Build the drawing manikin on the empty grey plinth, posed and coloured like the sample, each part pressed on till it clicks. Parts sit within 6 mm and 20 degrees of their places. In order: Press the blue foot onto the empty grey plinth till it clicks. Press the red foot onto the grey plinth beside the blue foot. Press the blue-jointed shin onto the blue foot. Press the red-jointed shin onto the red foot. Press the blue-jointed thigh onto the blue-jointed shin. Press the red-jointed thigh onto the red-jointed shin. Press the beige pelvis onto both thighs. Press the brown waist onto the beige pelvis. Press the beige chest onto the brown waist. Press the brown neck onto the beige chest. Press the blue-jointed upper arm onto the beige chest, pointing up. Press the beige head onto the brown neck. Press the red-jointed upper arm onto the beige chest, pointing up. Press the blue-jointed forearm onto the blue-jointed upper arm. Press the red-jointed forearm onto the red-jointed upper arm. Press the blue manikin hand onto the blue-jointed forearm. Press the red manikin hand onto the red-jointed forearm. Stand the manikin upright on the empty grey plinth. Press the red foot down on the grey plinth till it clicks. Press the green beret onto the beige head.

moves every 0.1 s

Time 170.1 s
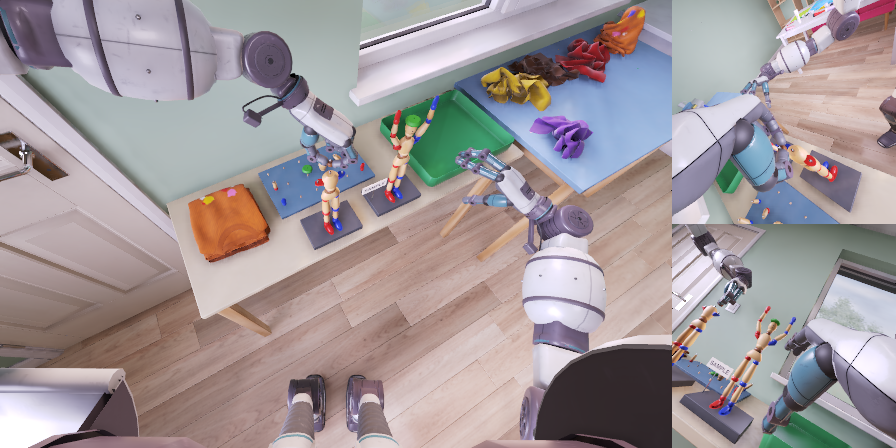C562 R595651362435550557462414533119t521486652i530630654m506630654e602647223 L501625354501600502402501517000t524457633i528428635m509445582e379532318

Lt501498499i500502499
Lm500500501
L500500500m500500502
Lt500498499m500500503
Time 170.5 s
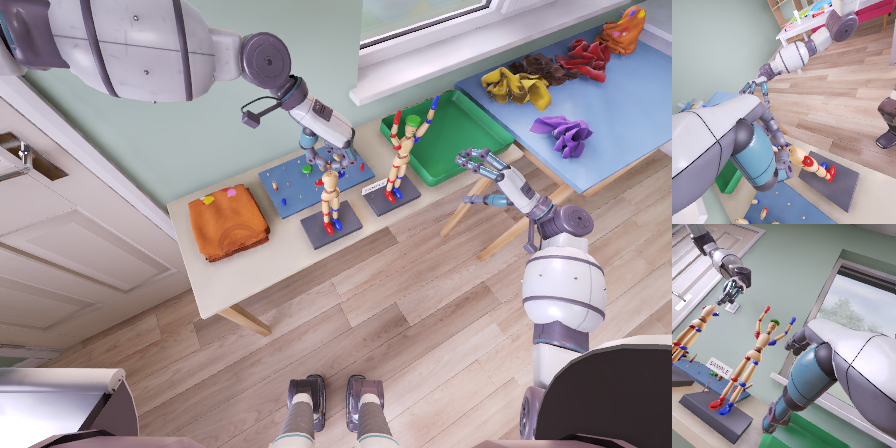C562 R595651362435550557462414533119t521486652i530630654m506630654e602647223 L501625353501600501402501517001t525458633i527428635m509445583e379533318

hold
hold
L500501499
L500501497
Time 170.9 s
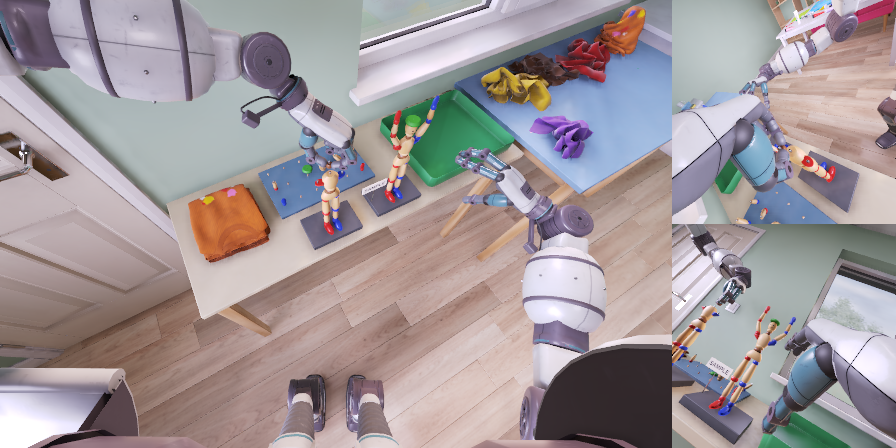C562 R595651362435550557462414533119t521486652i530630654m506630654e602647223 L501625353501600501402501517001t524458633i527428635m509445585e379533318

L501502496
L501503496
L500504497500500501500
L500503499
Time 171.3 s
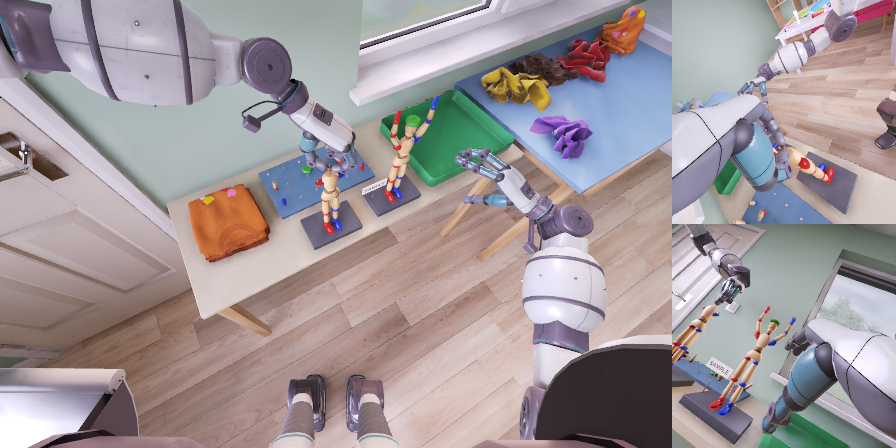C562 R595651362435550557462414533119t521486652i530630654m506630654e602647223 L501626351500600501402500517001t524458633i527428635m509445585e379533318

L500502501
L500503501
L500503500
L500503500
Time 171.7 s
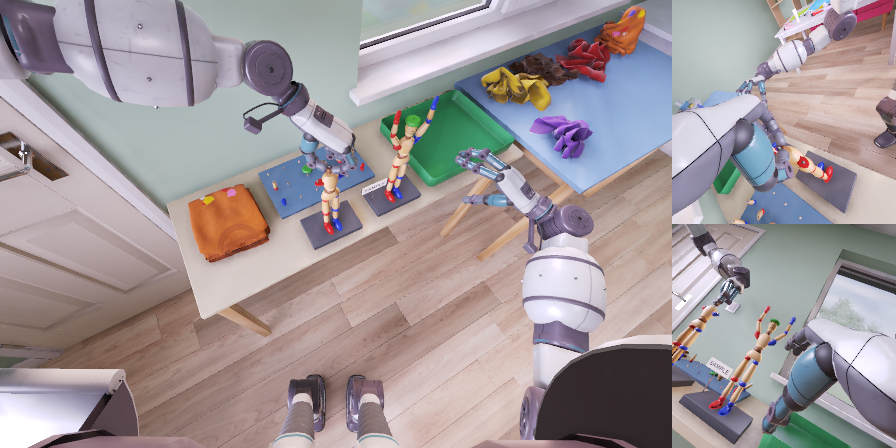C562 R595651362435550557462414533119t521486652i530630654m506630654e602647223 L501627352500600501402500517001t524458633i527428635m509445585e379533318

L500503500
L500505500
L500505500
L500505500
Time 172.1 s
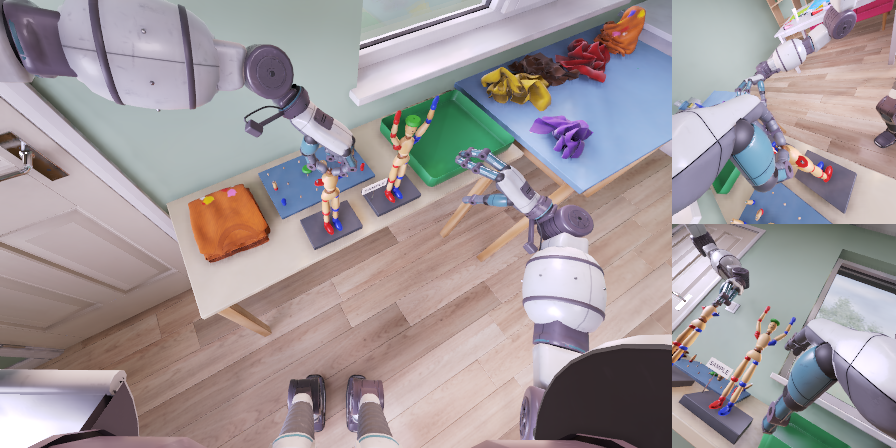C562 R595651362435550557462414533119t521486652i530630654m506630654e602647223 L501629352500600501402500517001t524458633i527428635m509445585e379534319

L500503500
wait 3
Lt500499500i500501500
Lt500500501i500501500
Lt500501500i500499500
hold
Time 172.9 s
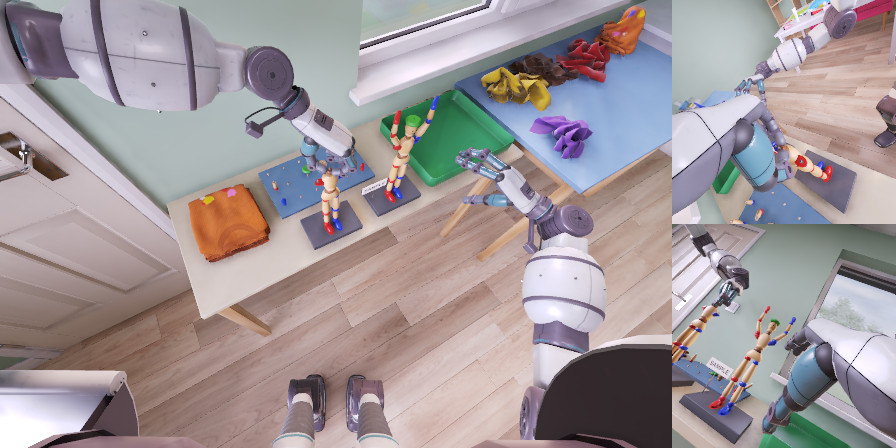C562 R595651362435550557462414533119t521486652i530630654m506630654e602647223 L501629352500600501402500517001t524458634i527428635m509445585e379535319

Lt500501500i500498500
Lt500502500i500498500
Lt500505500i499495500
Lt500504500i499497500
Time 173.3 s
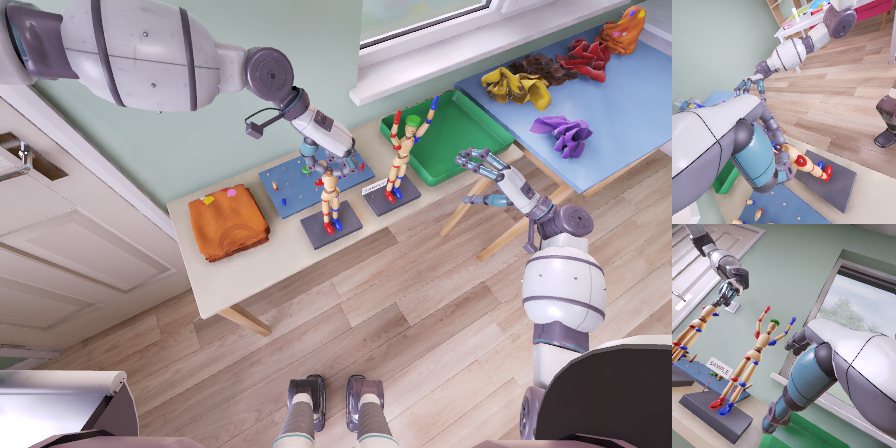C562 R595651362435550557462414533119t521486652i530630654m506630654e602647223 L501629352500600501402500517006t524461633i527425635m509445585e379535319

Lt500502500i499497500m500500503
Lm500500506
L500499500t500499500m500500506
L500495500m500500504e500495500
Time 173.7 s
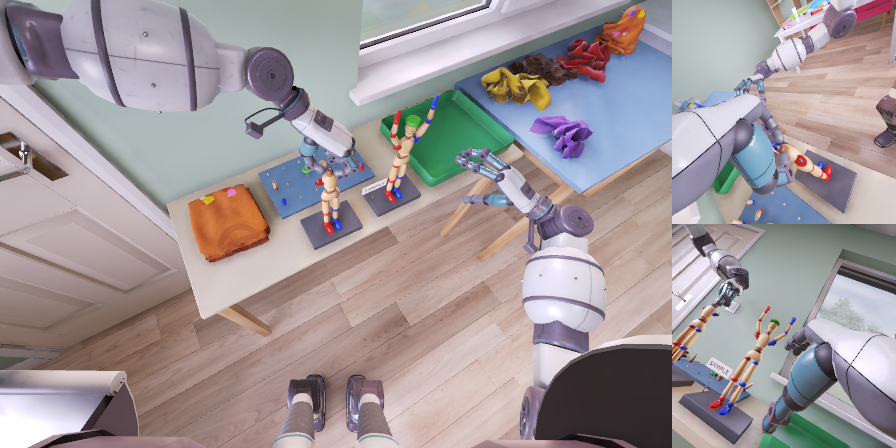C562 R595651362435550557462414533119t521486652i530630654m506630654e602647223 L501629352500600501402500517009t524463633i526422635m509445589e379535319

L500490500m500500502e499492499
L500486500m500500502e498491498
L497487500e496494496
L491491501e493497494
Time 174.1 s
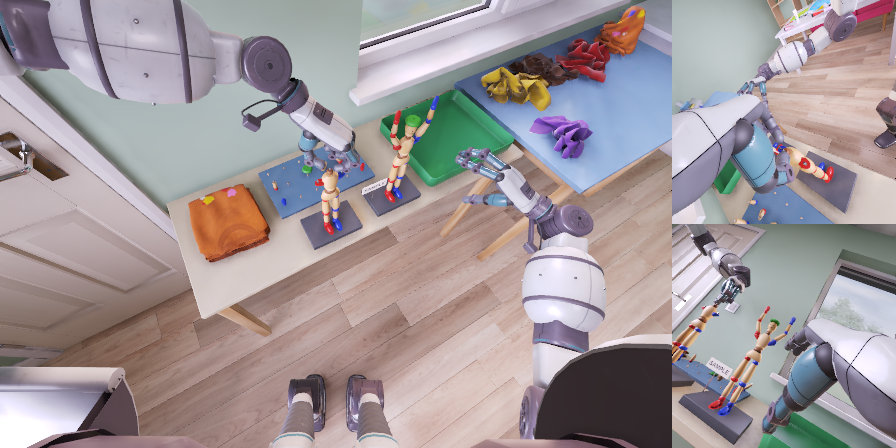C562 R595651362435550557462414533119t521486652i530630654m506630654e602647223 L500625352500600501402500517008t524462633i526422635m509446593e379532318

L488496502e491499493
L489500503e492501495
L493500502e495501497
L497501501e498501498
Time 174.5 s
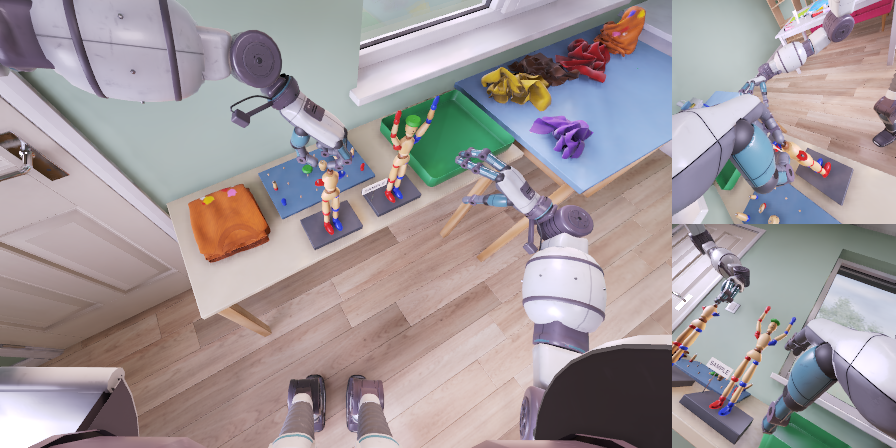C562 R595651362435550557462414533119t521486652i530630654m506630654e602647223 L497624352500600501402500517008t524462633i526422635m509446593e376532316

Le500499499
hold
hold
hold
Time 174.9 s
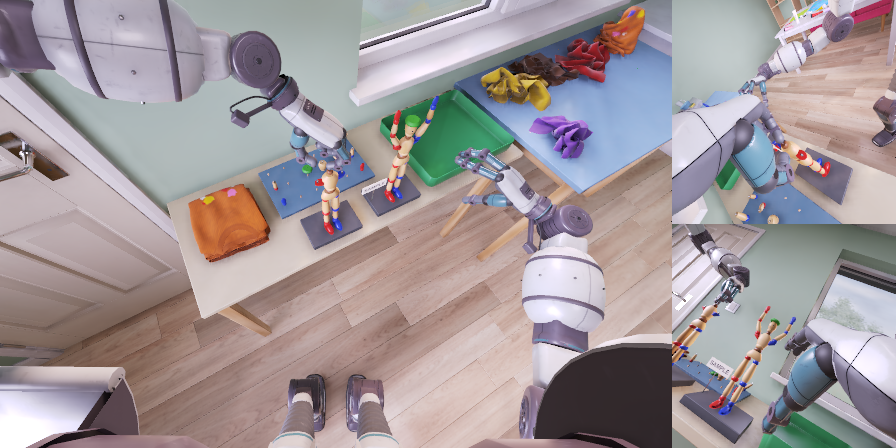C562 R595651362435550557462414533119t521486652i530630654m506630654e601647223 L496624353500600501402500517008t524462633i526422635m509446593e376532316

hold
L500499500
hold
hold
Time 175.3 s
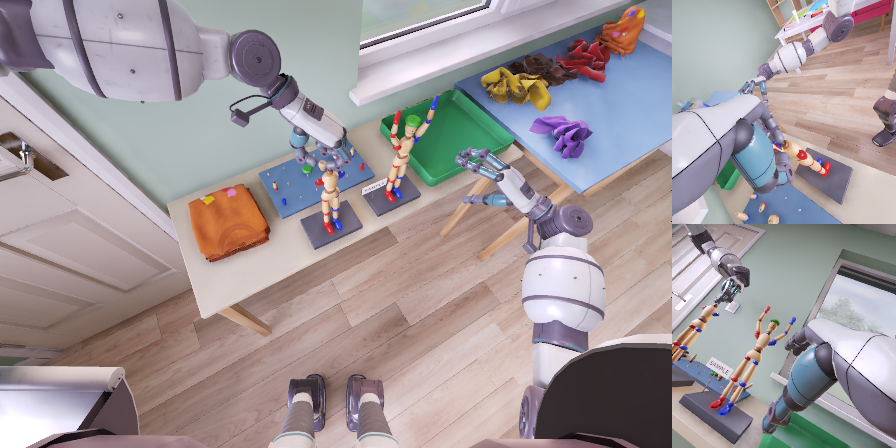C562 R595651362435550557462414533119t521486652i530630654m506630654e602647223 L496624353500600501402500517008t524462633i526422635m509446593e376532316

hold
hold
L500502500
L500504500
L500506500
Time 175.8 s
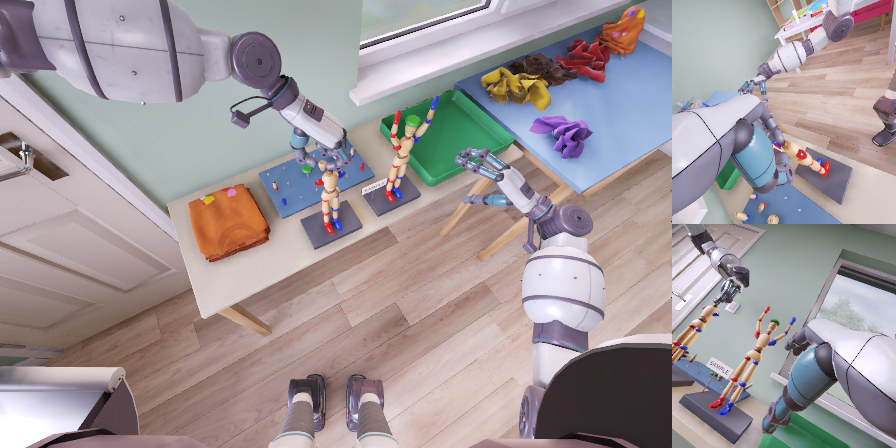C562 R595651362435550557462414533119t521486652i530630654m506630654e602647223 L496625353500600501402500517008t524462633i526422635m509446593e376532316

L500505500
L500506500
L500507500
L499508500i499498502
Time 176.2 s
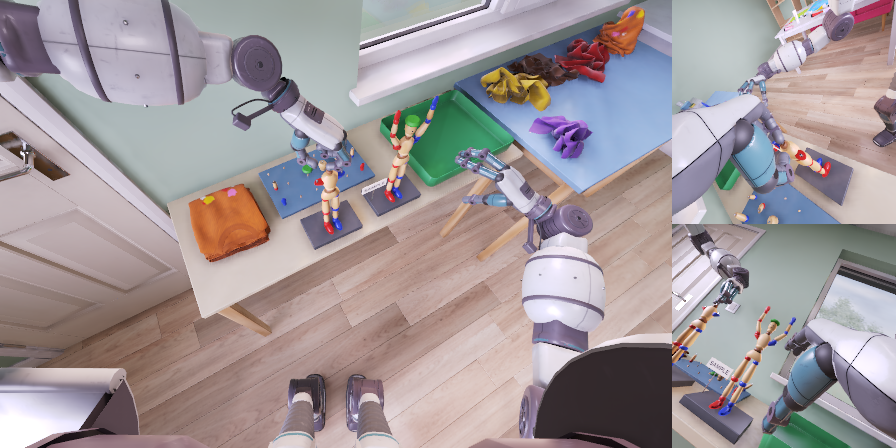C562 R595651363435550557462414533119t521486652i530630654m506630654e602647224 L496626353500600501402500517007t524462633i527423633m509446593e376533316

L499510501i499497503
L499511501i499497504
L499513500i499496505
L499500501500500500500
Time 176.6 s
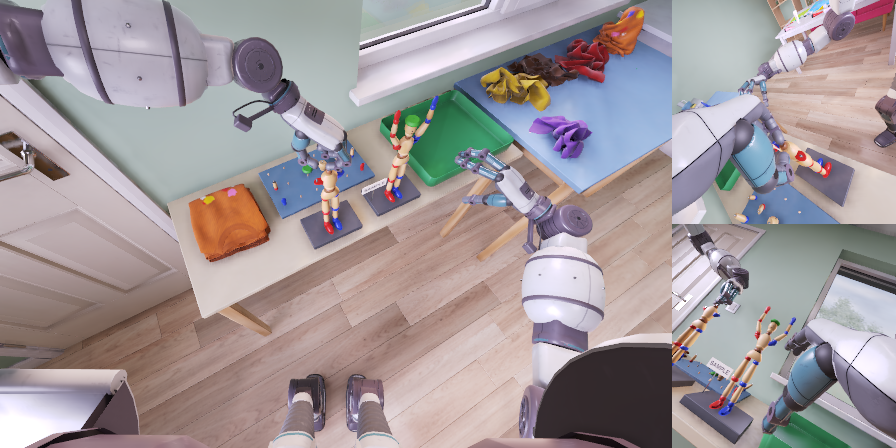C562 R595651363435550557462414533119t521486652i530630654m506630654e601647224 L497627354501600501402501517006t524462633i527425632m509446593e376535317

L498500500i498494506
L498502501500500501500i498494506
R500499501 Li499495504
L500504500
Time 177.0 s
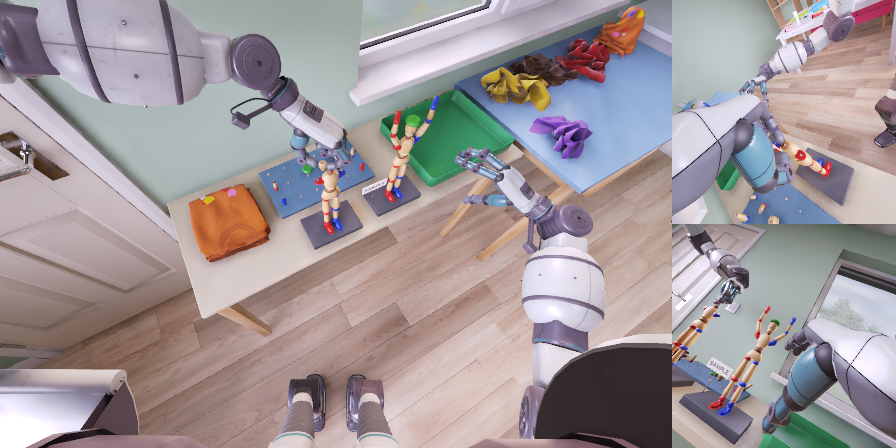C562 R595651362435550557462414533119t521486652i530630654m506630654e602647224 L496625353501600501402501517008t524462633i526422636m509445593e375534316

Li499495503
L499503499
L499496500
L499491500i499495502
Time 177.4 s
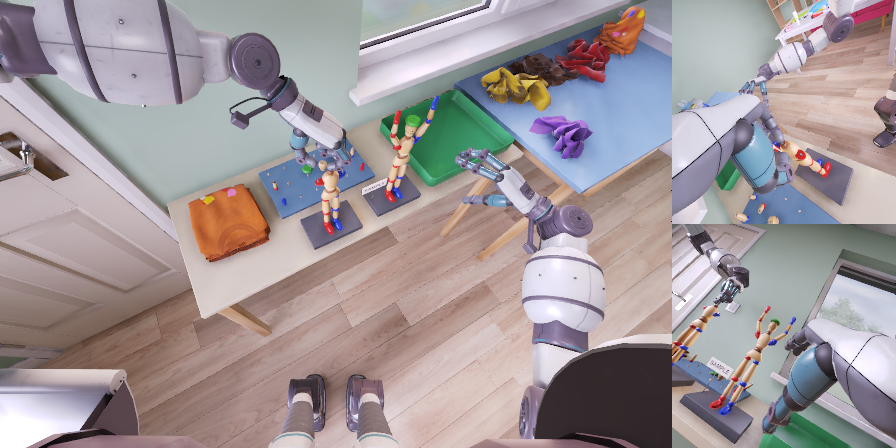C562 R595651362435550557462414533119t521486652i530630654m506630654e602647223 L496624353501600501402501517010t524462633i525418638m509445593e375534315

Li499497501
Li500502498
L500500500i501504497
hold
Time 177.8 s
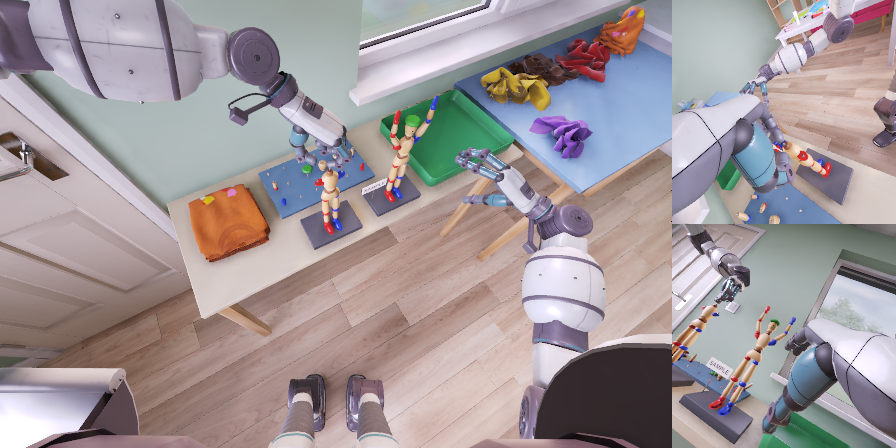C562 R595651362435550557462414533119t521486652i530630654m506630654e602647223 L496623353500600501402500517009t524462633i526419636m509445593e375533315

hold
L500496500i500501500
L500491500i500501500e500492500
L500488500
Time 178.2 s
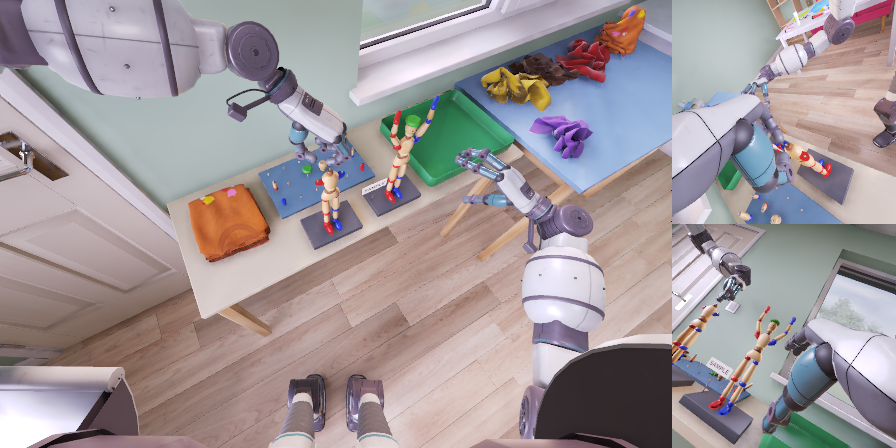C562 R595651362435550557462414533119t521486652i530630654m506630654e602647223 L496620353500600501402500517008t524462633i526421636m509445593e375532315

L500489499
hold
L500497500
hold
hold
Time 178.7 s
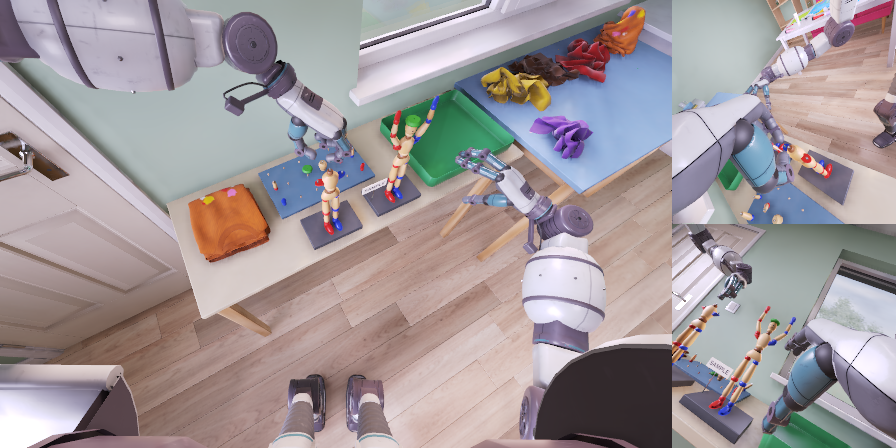C562 R595651362435550557462414533119t521486652i530630654m506630654e602647223 L496618353500600501402500517008t524462633i526421636m509445593e374530315

hold
hold
L500501500
L500502500
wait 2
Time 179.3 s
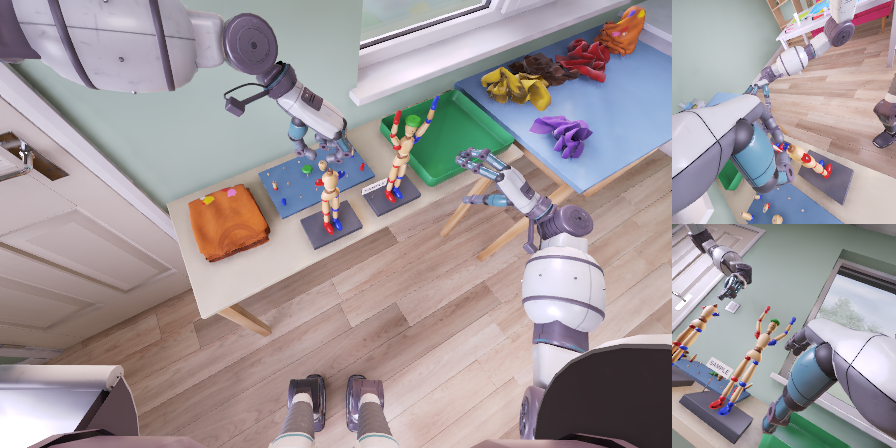C562 R595651362435550557462414533119t521486652i530630654m506630654e602647223 L496618353500600501402500517008t524462633i526421636m509445593e374530315

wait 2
Lt500504505i499495507m499500505
Lt500518516i500479517m499495525
Lt501532520i503463518m498468551
Lt501538513i506461509m500438552
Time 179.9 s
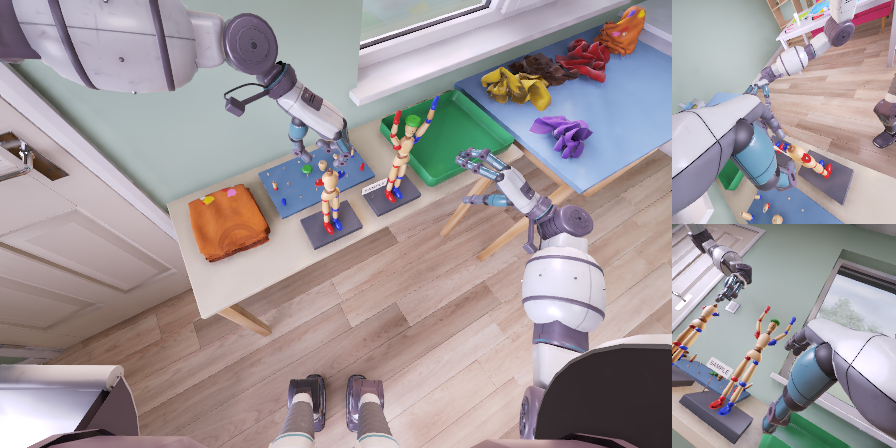C562 R595651362435550557462414533119t521486652i530630654m506630654e602647223 L496618353500600501402500517042t524480650i526397654m507438624e374530315

Lt499532503i507474501m500435531
Lt497518498i505488498m503458508
Lt497509498m502481500
hold
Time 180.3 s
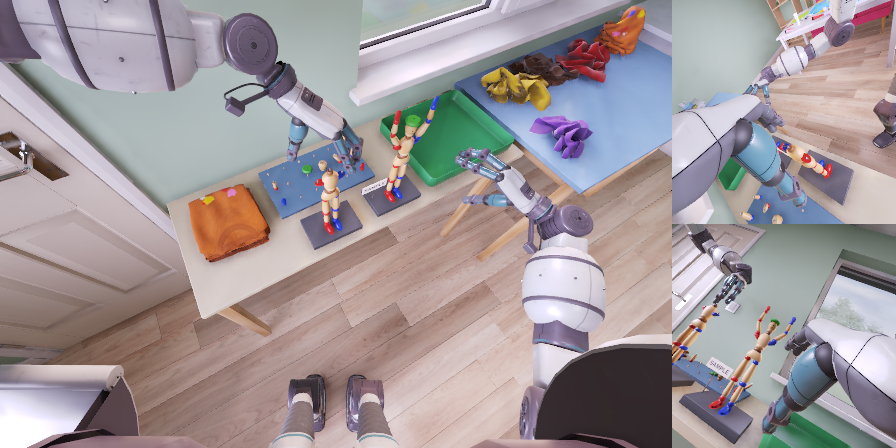C562 R595651362435550557462414533119t521486652i530630654m506630654e602647223 L496618353500600501402500517118t523511653i533372654m508374655e374530315

hold
L502503504501499502500t500497501i501502500m500501499
L504507510503496503500t500493502i501505501m500505500
L509515519505493506500t500490501i500507500m500508500
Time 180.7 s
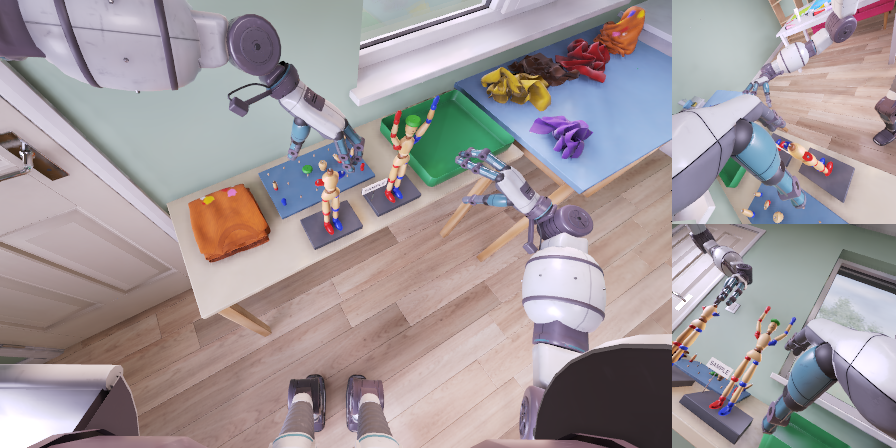C562 R595651362435550557462414533119t521486652i530630654m506630654e602647223 L497619355498600503401498515115t522510653i534378656m509372654e376529316

L512523525507491509500t500490500i500506498m500510500e531483521
L514528526509490512500t500490500i500504498m500511500
L513529526510490513500t500490500i500505499m500511500
L513531532508489512500t500490500i500507500m500511500
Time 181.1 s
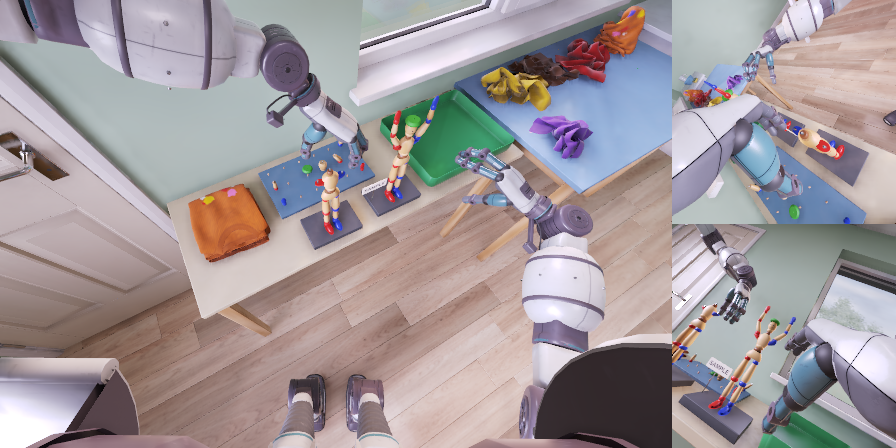C562 R595651362435550557462414533119t521486652i530630654m506630654e602647223 L500628364485598510401484503094t522498653i533384655m509384654e391522325

L513531541506487509500t500489500i500510500m500510500e547500524
L512530547504486507500t500490500i500510500m500510500e545507522
L512528550504485506500t500490500i500510500m500510500e542512519
L512528551503485505500t500491500i500510500m500511500e541518517
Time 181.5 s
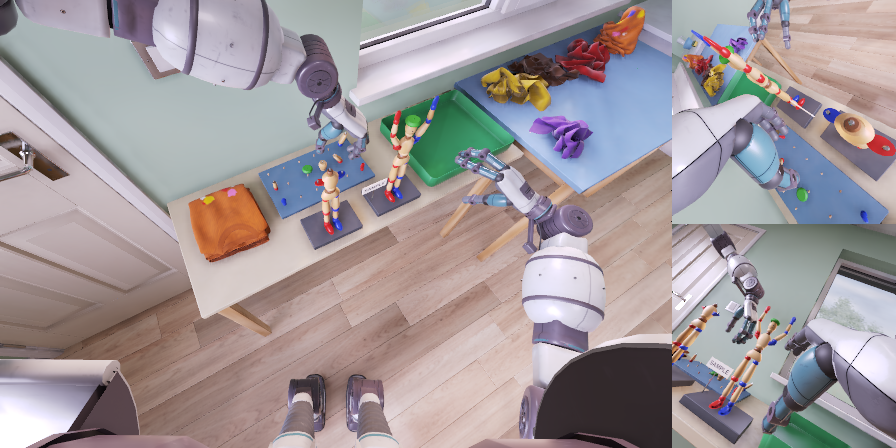C562 R595651362435550557462414533119t521486652i530630654m506630654e602647223 L505642383469594511406471481065t522484654i533398655m509399655e409525334

L512526551503486504500t500491500i500511500m500511500e542520515
L512525551502486503500t500492500i500511500m500511500e542522513
L512527551502486503500t500491500i500511500m500511500e544526511
L512527552502486503500t500490500i500507500m500505500e545532509
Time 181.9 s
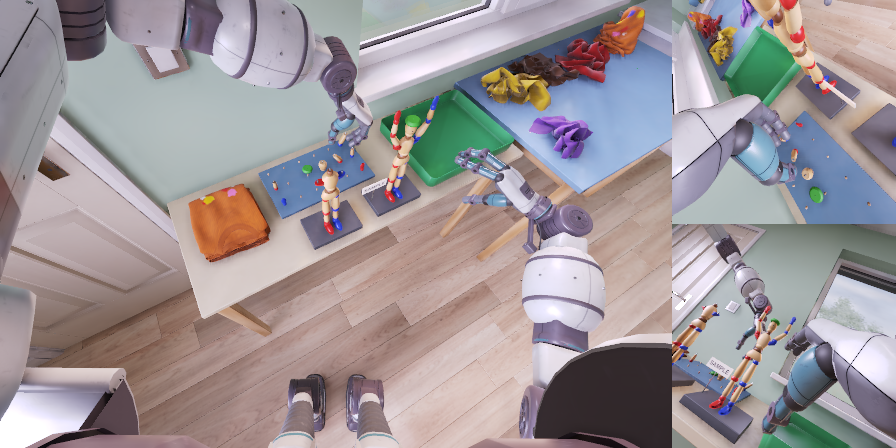C562 R595651362435550557462414533119t521486652i530630654m506630654e602647223 L509651401463593506412467464043t522475654i533410655m509412655e426535340

L512526552502486503500t500497500i500505500m500505500e543543506
L511527552502486503500t500496500i500504500e546548503
L510530549502486503500t500498499i500502499m500502499e554547500
L510525544502488503500t500493498i500503499m500503499e558539496
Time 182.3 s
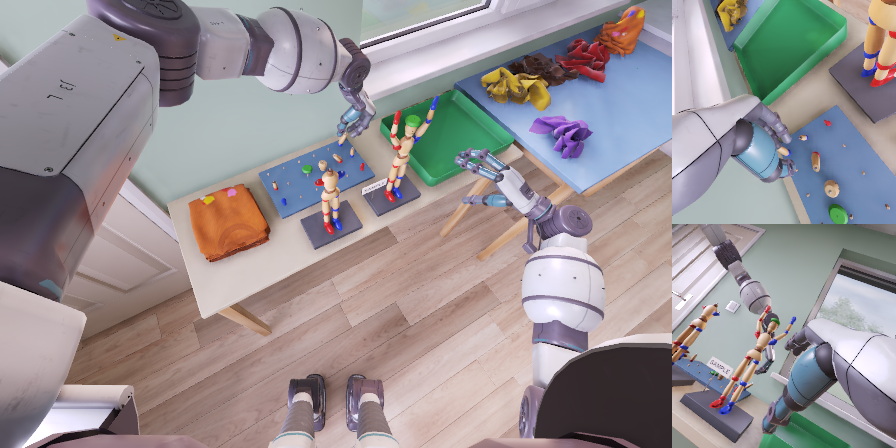C562 R595651362435550557462414533119t521486652i530630654m506630654e602647223 L514664424458591497424463446029t522467653i533418654m509418654e446553341

L510522538502490503500t500499500i501500500m500501500e559539492
L507519528502493502500t500498500i500501500m500501500e550538489
L504517518502495501500t500497500i500502500m500501500e538532488
L501510510t500501500i500500501m500499500e522519491
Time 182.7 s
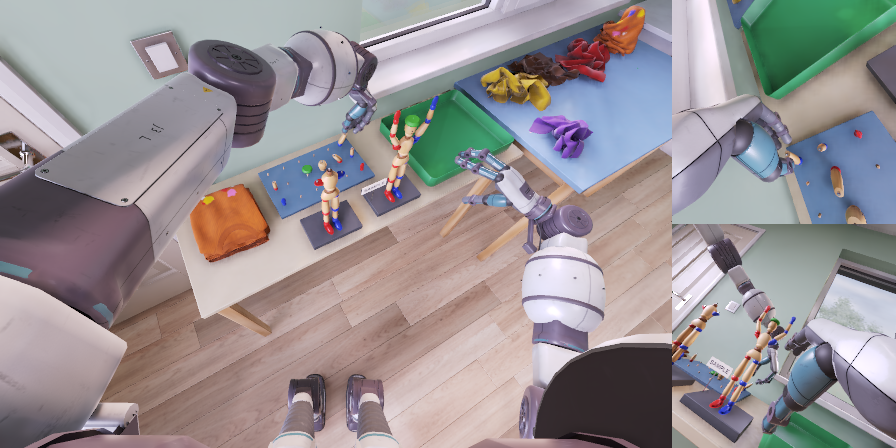C562 R595651362435550557462414533119t521486652i530630654m506630654e601647223 L517672436456590493432462437024t522463653i534419654m509420654e467568337

Le510509496
Li500499500
hold
hold
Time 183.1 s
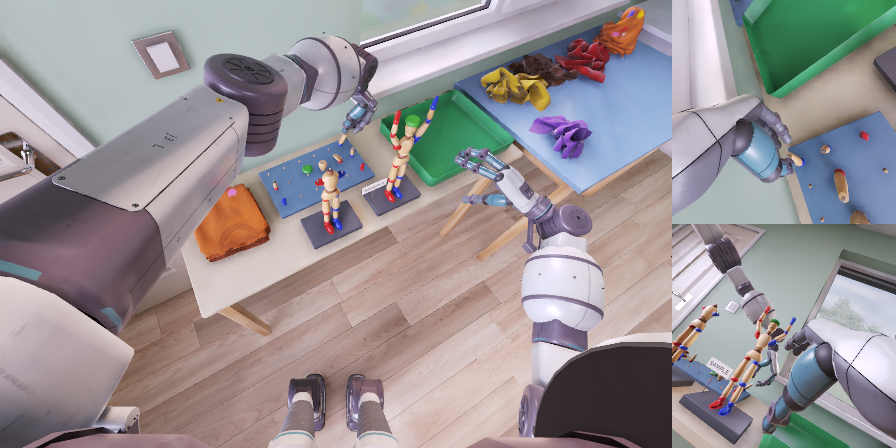C562 R595651363435550557462414533119t521486652i530630654m506630654e602647224 L517673437456590494432462437026t521465653i534419654m509418654e470571336

L499501500
L497503501
L495506501
L493513500e502514496
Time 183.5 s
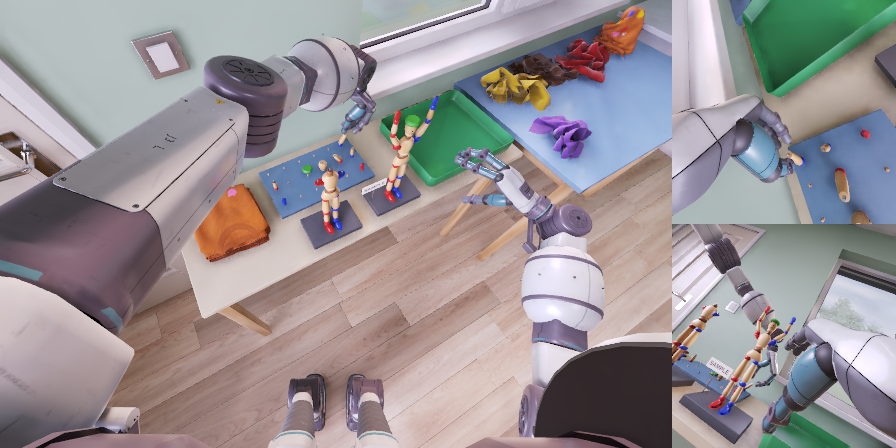C562 R595652363435550557462414533119t521486652i530630654m506630654e601647224 L516674437456590494432463437027t521465653i534419654m509418654e470572335

L491517500e502518494
L490520499e503519494
L491516499e504513496
L493512499e504509497
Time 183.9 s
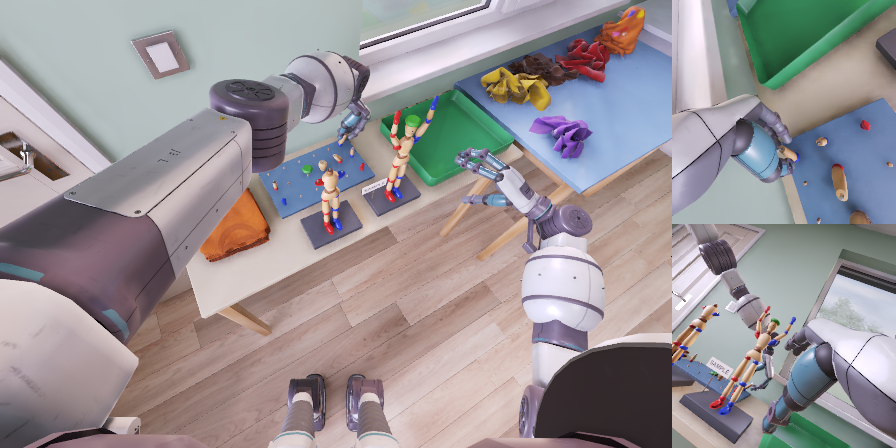C562 R595651363435550557462414533119t521486652i530630654m506630654e602647223 L512681437456590493432462437027t521465653i534419654m509418654e471578333

L496509500e504506498
L498508499
L499505499
hold
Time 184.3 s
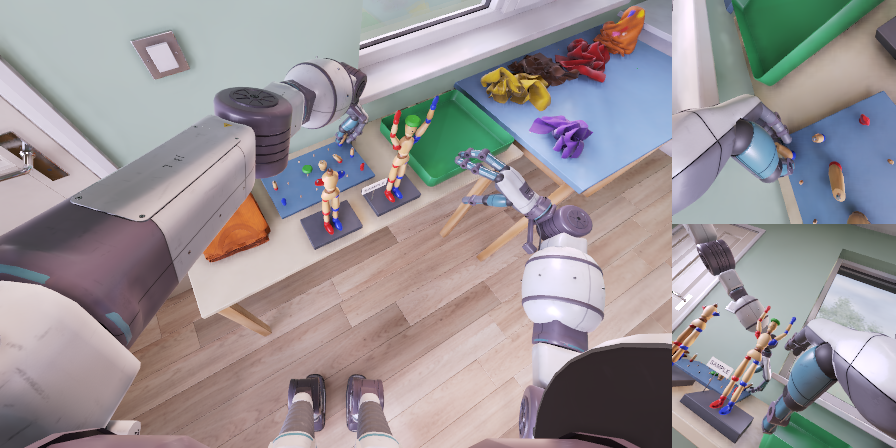C562 R595651362435550557462414533119t521486652i530630654m506630654e601647223 L511684436456590494432462437027t521465653i534419654m509418654e471580332

hold
hold
hold
hold
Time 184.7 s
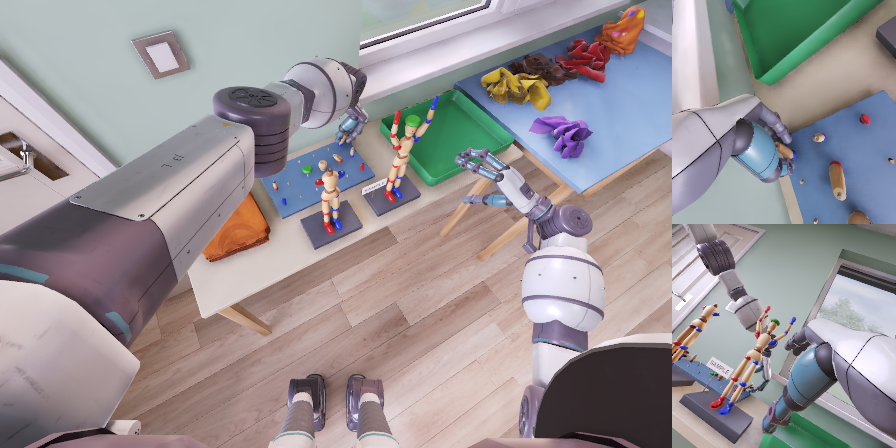C562 R595651362435550557462414533119t521486652i530630654m506630654e601647223 L511684436456590494432463437027t521465653i534419654m509418654e471580332

hold
Lt500497500i500503500m500503500
Lt500494500i500506500m500506500
Lt500491500i500509500m500509500
Lt500497499i500502499m500501499
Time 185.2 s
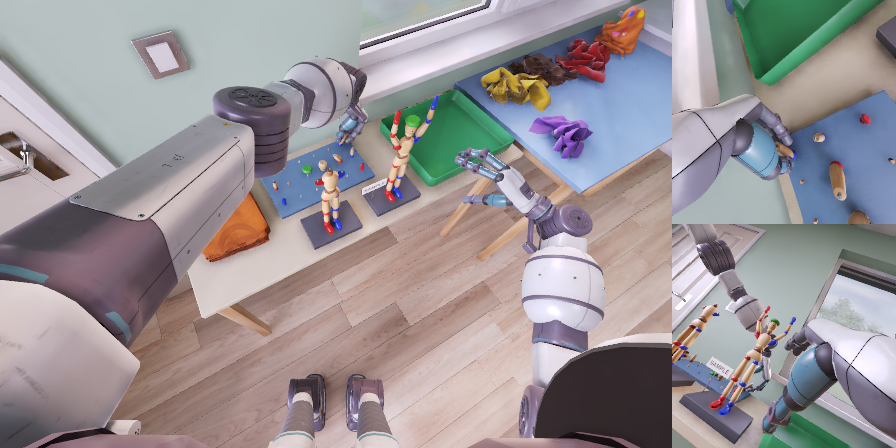C562 R595651363435550557462414533119t521486652i530630654m506630654e601647223 L511684436456590494432463437015t522460653i534425655m509424654e471580332

Lt501483495i499508497m499507497
Lt500500501i500502501m500502501
Lt500505501i500497501m500498501
Lt501489496i499504498m500505497
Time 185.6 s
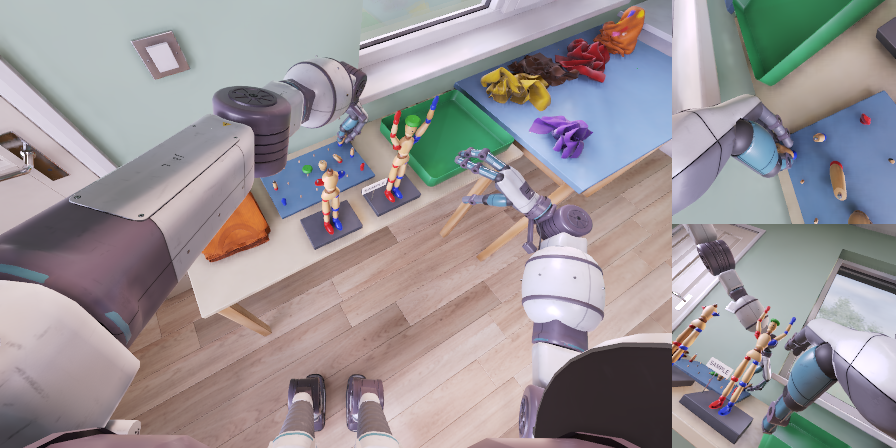C562 R595651363435550557462414533119t521486652i530630654m506630654e602647224 L511684437456590494432463437011t522458653i534427655m509426654e471580332

Lt504468487i497515494m499515493
Lt505460481i497521492m499520491
Lt505463482
Li496519492
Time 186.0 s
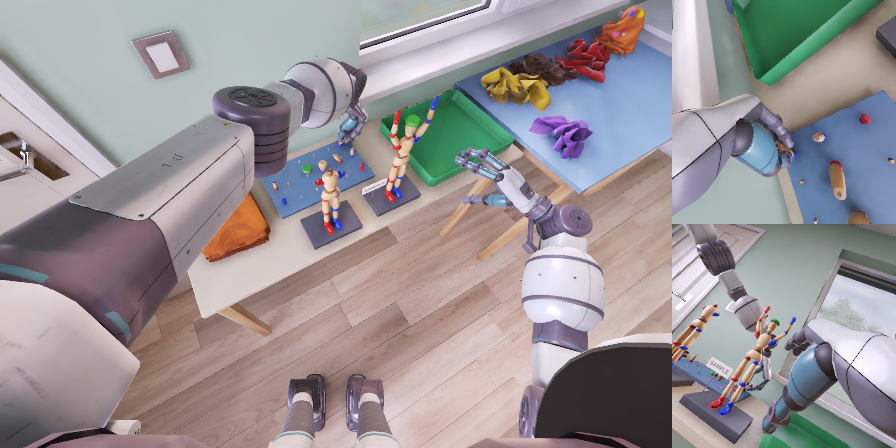C562 R595651363435550557462414533119t521486652i530630654m506630654e602647224 L511684436456590494432462437003t523452651i535430653m510428653e471580332

Lt503467484i495515493m497517491
Lt502471487i496513495m497515493
L500498501t502475490i497512496m499513494
L499492501t502478491i498511496m501512494
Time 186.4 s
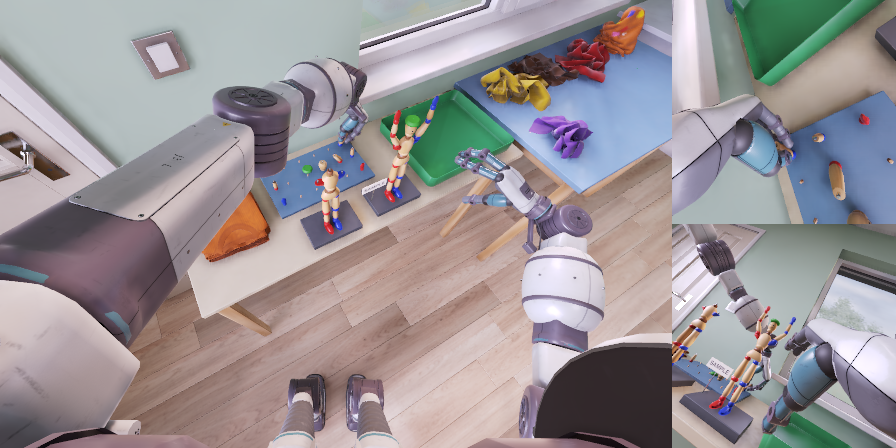C562 R595651363435550557462414533119t521486652i530630654m506630654e601647224 L511684436456590494432462437003t522452651i534429654m507428654e471580332

L499481500t502480492i498510496m500511495e476491507
L499468497t501482493i498509496m500510495e462483510
L499460489t500484494i498508497m500509496e451476512
L498457479499501500500e443471512
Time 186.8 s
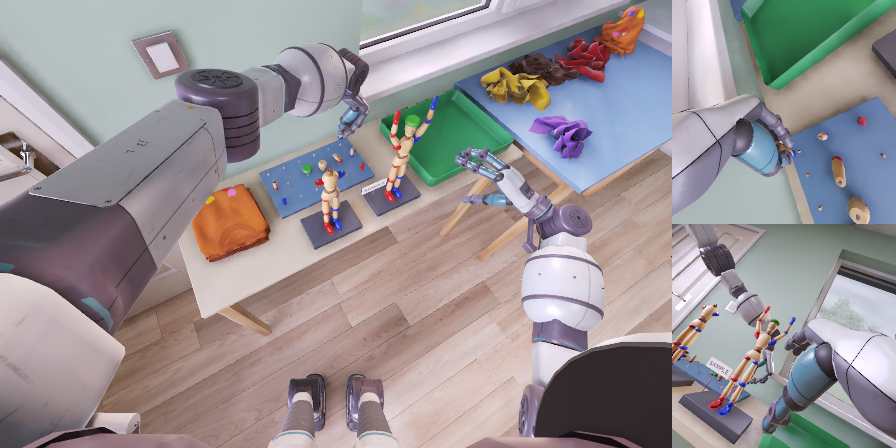C562 R595652363435550557462414533119t521486652i530630654m506630654e601647224 L511673435456590495432463436003t523453652i534429654m509428654e457573336

L498456469e442469509
L498458461t500483494
L498460456499500500500
L498464452t501482493i497509496m499510495
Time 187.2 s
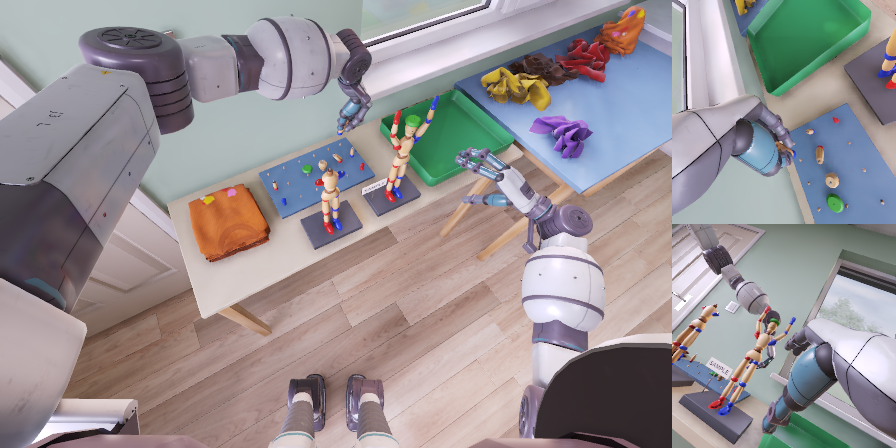C562 R595651362435550557462413533119t521486652i530630654m506630654e602647223 L510655420456590496431463437004t523453652i534429654m509428654e433561338

L498468450e461476497
L498470448498500500500e465477496
L498473447t501479492i498511496m500511495e469479495
L498474446t501477491i498512496e472483494
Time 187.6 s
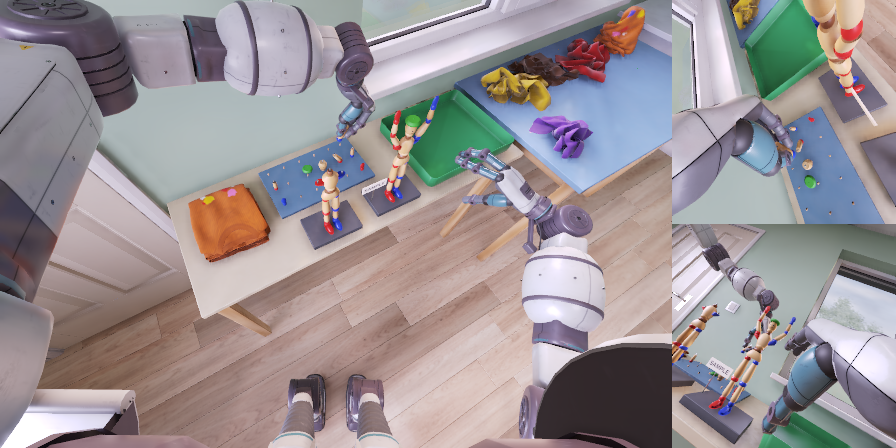C562 R595651362435550557462413533119t521486652i530630654m506630654e602647223 L510643400456590496431463438003t523452652i533429654m508429653e418552337

L498475445498500500500t501477490e475484493
L498476445498501500500t501478491e477485493
L498477445t500479492e480486494
L498478448e483488495
